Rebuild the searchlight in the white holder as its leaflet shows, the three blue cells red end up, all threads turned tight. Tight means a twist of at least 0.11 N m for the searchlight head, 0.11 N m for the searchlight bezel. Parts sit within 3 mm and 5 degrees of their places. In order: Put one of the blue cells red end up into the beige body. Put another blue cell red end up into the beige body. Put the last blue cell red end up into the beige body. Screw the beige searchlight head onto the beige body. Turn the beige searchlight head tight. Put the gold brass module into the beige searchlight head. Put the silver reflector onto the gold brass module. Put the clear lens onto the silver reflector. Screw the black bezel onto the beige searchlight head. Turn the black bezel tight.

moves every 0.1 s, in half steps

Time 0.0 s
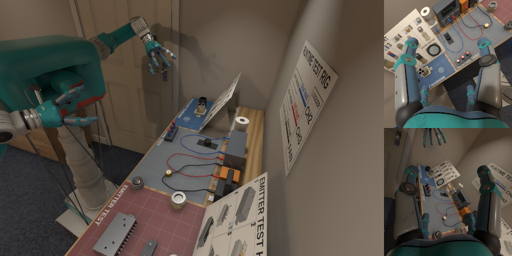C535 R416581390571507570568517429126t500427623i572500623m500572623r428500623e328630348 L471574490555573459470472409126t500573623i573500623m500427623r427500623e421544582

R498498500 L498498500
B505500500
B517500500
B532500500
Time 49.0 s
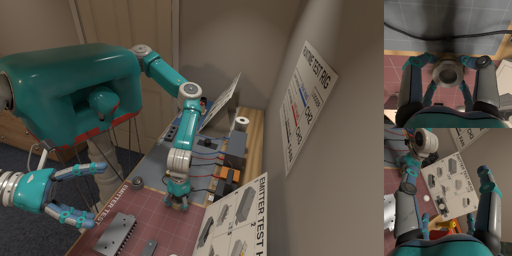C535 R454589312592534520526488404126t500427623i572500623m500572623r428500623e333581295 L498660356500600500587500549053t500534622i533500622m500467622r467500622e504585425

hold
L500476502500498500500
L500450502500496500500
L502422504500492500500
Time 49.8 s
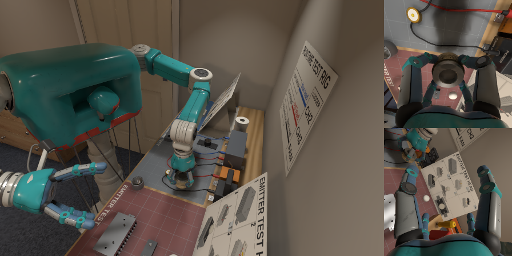C535 R454589312592534520526488404126t500427623i572500623m500572623r428500623e333581295 L502638367500600499581500559053t500534622i533500622m500467622r467500622e514573435

L529486608502486500500
L529496610502486502500
L529494608500486502500
L529494610500486500500i482501494r517501495
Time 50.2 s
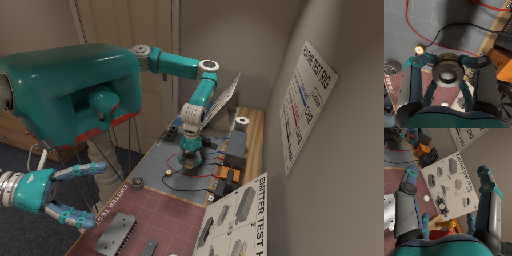C535 R454589312592534521526488404126t500427623i572500623m500572623r428500623e333581295 L509637391500600499574501567053t500534622i533500622m500467622r467500622e524571457

L527496609502486500500i482501494r517501495
L527496609502486502500i482501494r517501495
L529494608500488502500i482501494r517501495
L527494605500488500500i482502494r517502495
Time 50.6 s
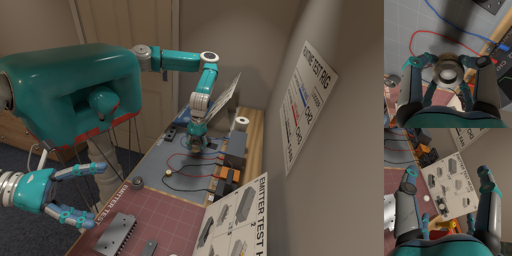C535 R454589312592534521526488404126t500427623i572500623m500572623r428500623e333581295 L514637411500600499568501573053t500534622i533500622m500467622r467500622e526568481

L523496597502488500500i482502494r517502495
L518496575502490500500i482502494r517502495
L514496551i482502494r517502495
L507496526i482502494r517502495
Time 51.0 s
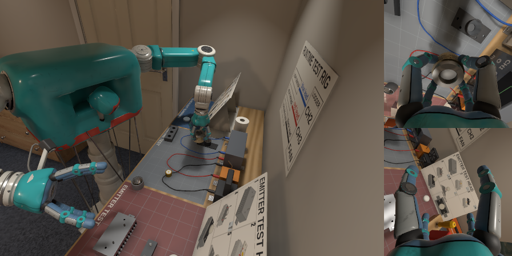C535 R454589313592534520526488404126t500427623i572500623m500572623r428500623e333581295 L519636428500600500563500577053t500534622i533500622m500467622r467500622e523564497

Li482502494m499516495r517502495
Li482502494m499516495r517502495
Li482502494m499516495r517502495
Li482502494m499516495r517502495
Li482502494m499516495r517502495
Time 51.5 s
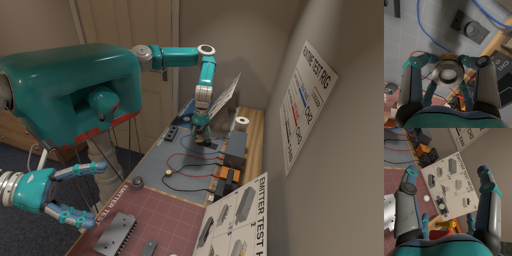C535 R454589312592534520526488404126t500427623i572500623m500572623r428500623e333581295 L519636429500600500563500577053t500534622i533500622m500467622r467500622e523564498

L500498502i482502494m499516495r517502495e502492498
Li482502494m499516495r517502495
Li482502494m499516495r517502495
L498498500i482502494m499516495r517502495
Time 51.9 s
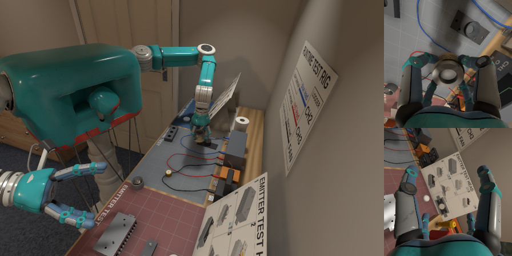C535 R454589312592534520526488404126t500427623i572500623m500572623r428500623e333581295 L519637429500600500563500577053t500534622i533500622m500467622r467500622e523563498

Li482502494m499516495r517502495
Li482503494m499516496r517503495
Li482503494m499516496r517503495 B499500505
Li482503494m499516495r517503495 B496500519
L498496504i482503494m499516495r517503495 B493500537
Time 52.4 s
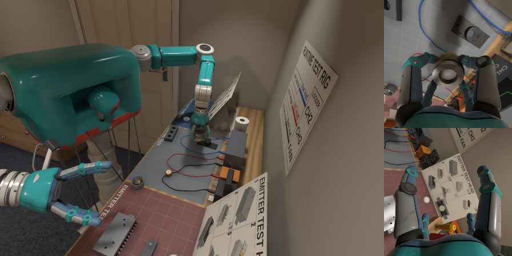C535 R457589314591534524529488405126t500427623i572500623m500572623r428500623e335581294 L518637433500600500561500580053t500534622i533500622m500467622r467500622e521563501

R498496506 Li482503494m499516495r517503495 B490501548
Li482503494m499516495r517503495 B490502549
Li482503494m499516495r517503495 B492504541
Li482503494m499516495r517503495 B496505525
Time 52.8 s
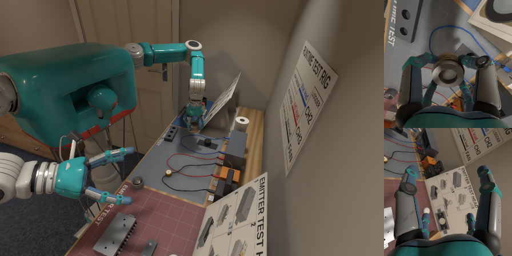C535 R466589324588534534540488409126t500427623i572500623m500572623r428500623e349582289 L513637449500600500551500586053t500534622i533500622m500467622r467500622e507563517

Li482503494m499516495r517503495
R496496497 L500496498i482503494m499516495r517503495
L498496500i482503494m499516495r517503495
Li482503494m499516495r517503495
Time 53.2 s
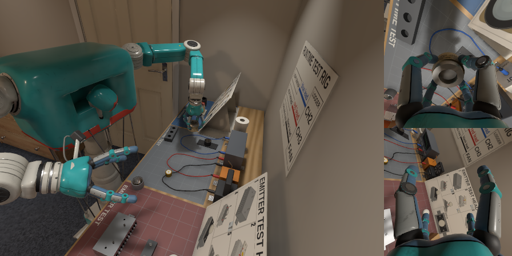C535 R467589324587534535541488410126t500427623i572500623m500572623r428500623e351581288 L513636450500600500550500587053t500534622i533500622m500467622r467500622e505563519

R498498502 Li482503494m499516495r517503495
Li482503494m499516495r517503495
Li482503494m499516495r517503495
Li482503494m499516495r517503495
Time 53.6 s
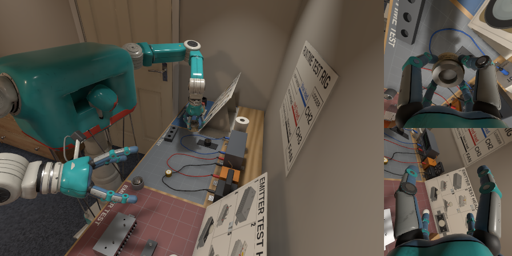C535 R467589324587534535541488410126t500427623i572500623m500572623r428500623e351581288 L513637450500600500550500587053t500534622i533500622m500467622r467500622e506563519

Li482503494m499516495r517503495
L500496502i482503494m499516495r517503495 B500500500
L503496517500494500500i482503494m499516495r517503495
L505494536500486500500i482503494m499516495r517503495
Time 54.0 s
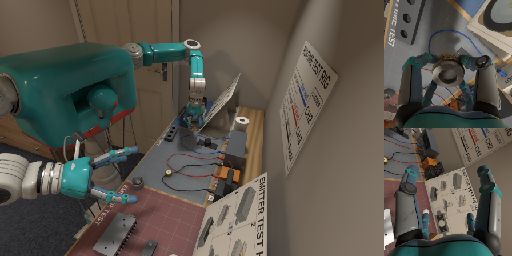C535 R467589324587534535541488410126t500427623i572500623m500572623r428500623e351581287 L514636452500600500547500588053t500534622i533500622m500467622r467500622e505563520

L507490563500476500500i482503494m499516495r517503495
L512488586500470500500i482503494m499516495r517503495
L516488598500464500500i482503494m499516496r517504495
L515488599500462500500i482503494m499516496r517504495
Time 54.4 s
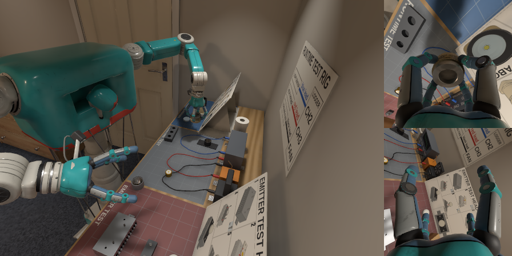C535 R467589324587534535541488410126t500427623i572500623m500572623r428500623e351581288 L517635470500600500525500597053t500534622i533500622m500467623r467500622e497557533

L515486599500462500500i482504494m499516496r517504495
L517486602500464500500i482504494m499516495r517504495
L517486602502464500500i482504494m499516495r517504495
L517488602502462500500i482504494m499516495r517504495
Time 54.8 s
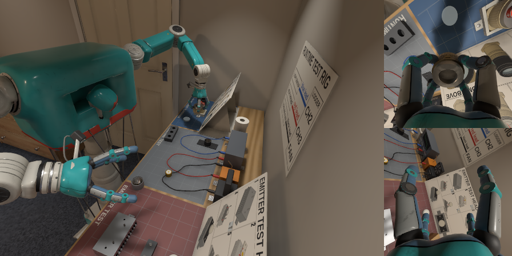C535 R467589324587534535541488410126t500427623i572500623m500572623r428500623e351581288 L520632489500600500502500600053t500534622i533500622m500467623r467500622e484549544

L517488600500462500500i482504494m499516495r517504495
L517488600500462500500i482504494m499516495r517504495
L515486601500462500500i482504494m499516495r517504495
L515488601502464500500i482504494m499516495r517504495
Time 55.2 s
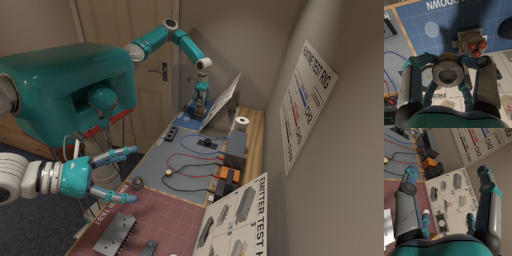C535 R467589324587534535541488410126t500427623i572500623m500572623r428500623e351581288 L525630514500600500470500595053t500534622i533500622m500467623r467500622e474543549

L516498596502464500500i482504494m499516495r517504495
L516510589500466498500i482504494m499516495r517504495
L509524561500476498500i482504494m499516495r517504495
L504532529500488500500i482504494m499516495r517504495
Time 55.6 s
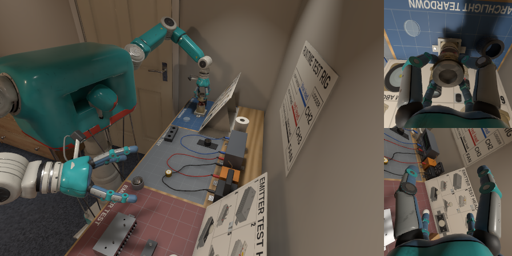C535 R467589324587534535541488410126t500427623i572500623m500572623r428500623e351581288 L528634529500600500451500587053t500534622i533500622m500467623r467500622e470541551

L500524508i482504494m499515495r517504495
L500508502502498500500i482504494m499515495r517504495
Li482504493m499515495r517504495
Li482504494m499515496r517504495
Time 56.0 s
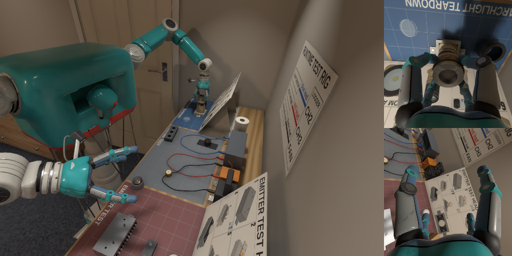C535 R467589324587534535541488410126t500427623i572500623m500572623r428500623e351581288 L528636530500600501450499586053t500534622i533500622m500467623r467500622e472542550

Li482504494m499515496r517504495
L500504498i482504494m498515496r517504495
L502514498t500489497i482504494m498515496r517504495
L500518500i482504494m498515496r517504495
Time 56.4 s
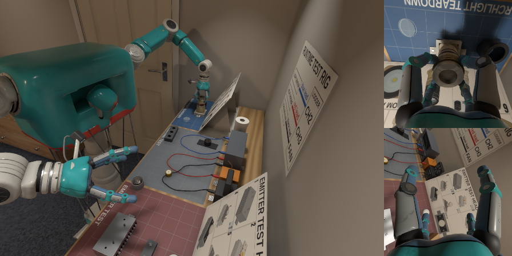C535 R467589324587534535541488410126t500427623i572500623m500572623r428500623e351581288 L528639530500600501450499586053t500534622i533500622m500467623r467500622e473543550

L500518500i482504494m498515496r518504495
L500514500i482504494m498515496r518504495
L500510500498500500500i482504494m498515496r518504495
L498508500i482504494m498515496r518504495
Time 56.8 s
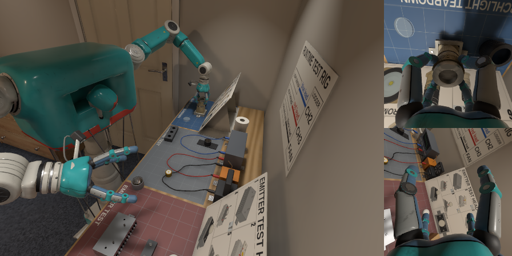C535 R467589324587534535541488410126t500427623i572500623m500572623r428500623e351581288 L528642530500600500450500586053t500533622i533500622m500467623r467500623e474545550

L498508500i482504494m498515496r518504495
L500506500i482504493m498515495r518504494
Li482504494m498515496r517504495
L500502500i482504494m498515496r517504495
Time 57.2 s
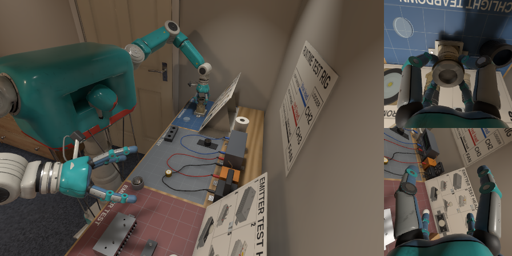C535 R467589324587534535541488410126t500427623i572500623m500572623r428500623e351581288 L528643530500600500450500586052t500534622i533500622m500468623r467500623e475545550

L500502500500500500500i482504494m498515496r517504495
Li482504494m498515496r517504495
L500502500500502500500i482504494m498515496r517505495
L500502500500534500500i482504494m498515496r517505495
